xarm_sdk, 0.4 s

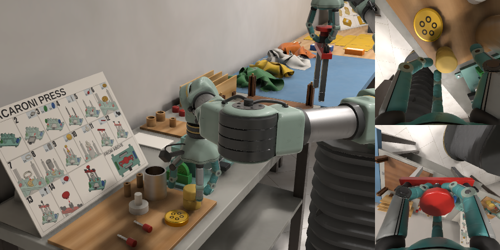R 275 -296 337, 0 0 -100, 24 97 0, 20, tips 0 -19 146, 16 8 145, -15 8 145. L 461 266 58, 0 0 -100, 99 -13 0, 60, tips 0 77 146, 16 -10 146, -16 -9 146. Base. Camera 102 1189 620, 36 -86 -37, -92 -39 0
right.set_servo_cartesian([274.7, -296.1, 337.5, 179.8, -0.2, 166.1])
right.set_gripper_position(121)
right.move_thumb(0.0, -19.3, 145.8)
right.move_index(15.6, 8.2, 145.4)
right.move_middle(-15.5, 8.2, 145.2)
left.set_servo_cartesian([460.9, 265.9, 57.6, 179.9, 0.1, 82.7])
left.set_gripper_position(361)
left.move_thumb(0.0, 76.9, 146.1)
left.move_index(16.2, -9.7, 146.4)
left.move_middle(-16.3, -9.3, 146.4)
base.move(0.0, 0.0, 0.0)

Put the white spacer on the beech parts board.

right.set_servo_cartesian([274.4, -295.8, 340.0, 179.8, -0.1, 166.1])
right.set_gripper_position(207)
right.move_thumb(1.0, 16.8, 121.4)
right.move_index(-23.7, -19.3, 103.4)
right.move_middle(22.6, -17.8, 104.7)
left.set_servo_cartesian([465.3, 247.1, 104.0, 180.1, 0.1, 82.8])
left.set_gripper_position(363)
left.move_thumb(0.0, 76.6, 146.0)
left.move_index(16.2, -9.9, 146.4)
left.move_middle(-16.4, -9.4, 146.4)
base.move(-0.1, -0.1, 0.0)
